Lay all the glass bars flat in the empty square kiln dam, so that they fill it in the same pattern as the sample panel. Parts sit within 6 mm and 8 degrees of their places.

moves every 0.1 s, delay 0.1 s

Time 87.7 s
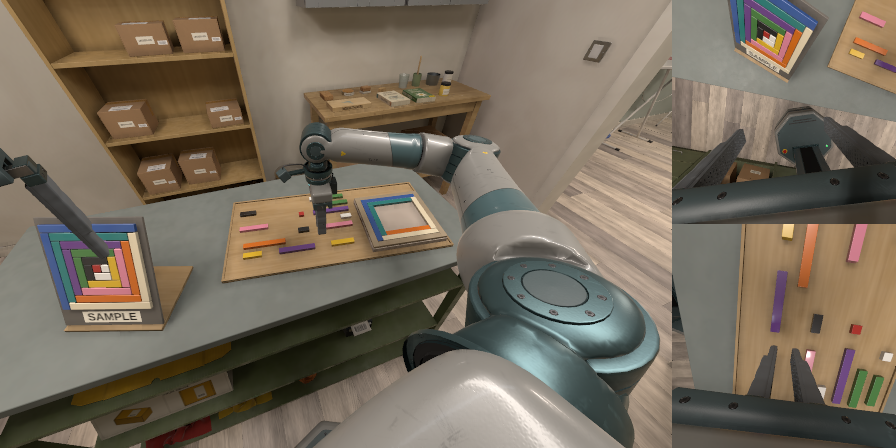C545 R483633378500600500480500598023e567573373 L406569292500600500577500564128e358516224 E460544

R419498491e417506510
R420499491e418506505
R425505492
R434512492
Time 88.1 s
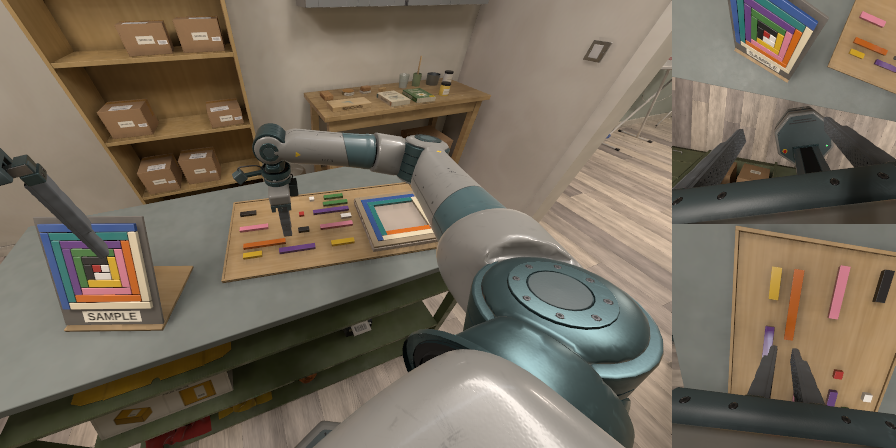C545 R459633376500600500480500598023e543574375 L406569292500600500577500564128e358516224 E460544

R452518494
R471520496
R487516498
hold
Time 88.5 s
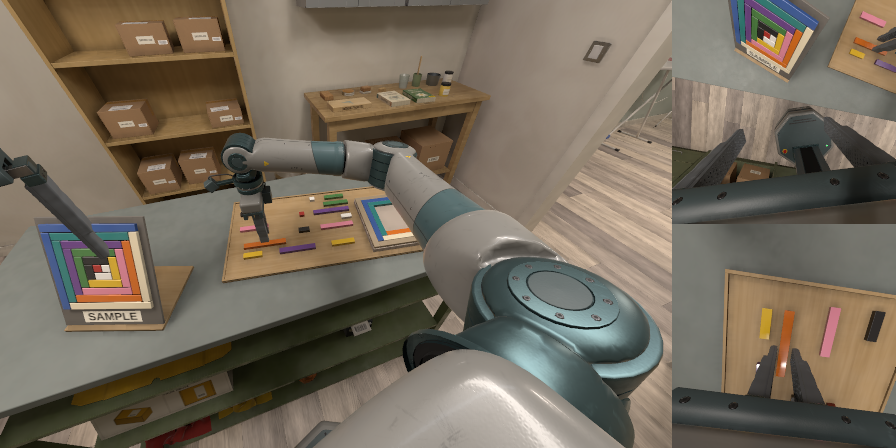C545 R447638374500600500480500598023e532577374 L407569292500600500577500564128e358516224 E460544

hold
hold
hold
R500499499
R500500499
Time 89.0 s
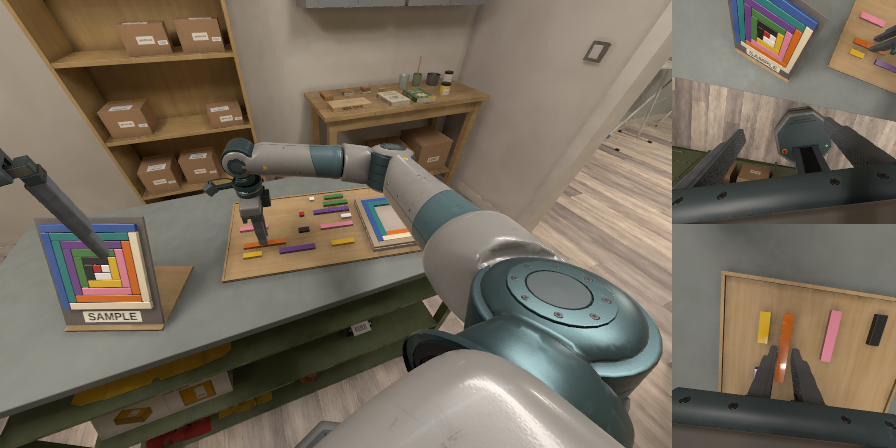C545 R446640374500600500480500598023e531578374 L406569292500600500577500564128e358516224 E460544

R500503498
R500507498
R500510498
R500511498
R500509499
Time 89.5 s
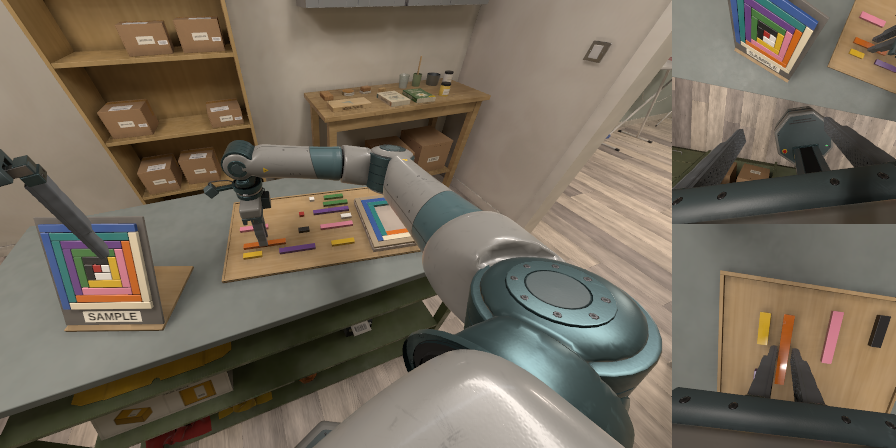C545 R446641374500600500480500598023e531579374 L406569292500600500577500564128e358516224 E460544

hold
hold
R500499499500500500477
hold
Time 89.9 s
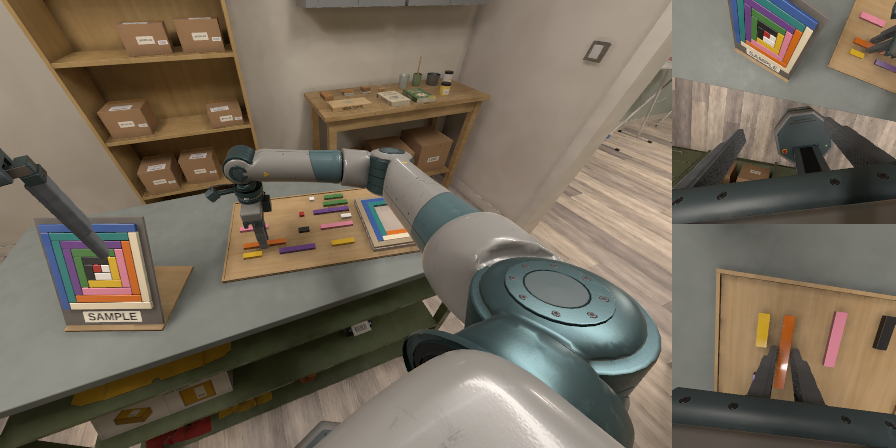C545 R446644374500600500480500598023e531580373 L406569292500600500577500564128e358516224 E460544

hold
hold
hold
R501499499
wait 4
R501499499
hold
hold
R501485499
